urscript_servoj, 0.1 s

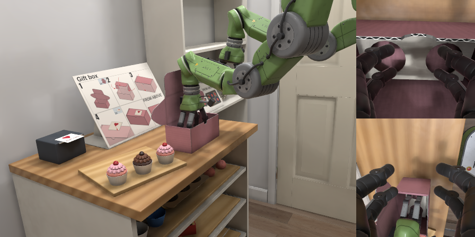R joints -2 -33 85 65 133 131 -46, 486 -180 186, 21 2 -98, -98 0 -21, 55, tips 18 -36 147, 18 35 147, -18 35 147, -18 -35 147. L joints -22 14 22 65 44 -125 -23, 523 21 36, 0 0 -100, -1 100 0, 57, tips 18 37 147, 18 -36 147, -18 -36 146, -18 36 146. Torso joints 820. Base. Camera -92 948 414, 57 -77 -28, -81 -58 -6
servoj([-0.0411, -0.5841, 1.4811, 1.1344, 2.3137, 2.2909, -0.7942]) # right
rq_move(144) # right
set_thumb([0.018, -0.036, 0.147]) # right
set_index([0.018, 0.035, 0.147]) # right
set_middle([-0.018, 0.035, 0.147]) # right
set_ring([-0.018, -0.035, 0.147]) # right
servoj([-0.3793, 0.2430, 0.3790, 1.1344, 0.7686, -2.1868, -0.4081]) # left
rq_move(140) # left
set_thumb([0.018, 0.037, 0.147]) # left
set_index([0.018, -0.036, 0.147]) # left
set_middle([-0.018, -0.036, 0.146]) # left
set_ring([-0.018, 0.036, 0.146]) # left
set_torso([0.820])
set_base([0.000, 0.000, 0.0000])

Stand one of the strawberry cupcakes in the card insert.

servoj([-0.0410, -0.5849, 1.4812, 1.1352, 2.3138, 2.2908, -0.7942]) # right
rq_move(143) # right
set_index([0.018, 0.036, 0.147]) # right
set_middle([-0.018, 0.036, 0.147]) # right
set_ring([-0.018, -0.036, 0.147]) # right
servoj([-0.3800, 0.2146, 0.4709, 1.1525, 0.8572, -2.3238, -0.3183]) # left
rq_move(139) # left
set_index([0.018, -0.037, 0.147]) # left
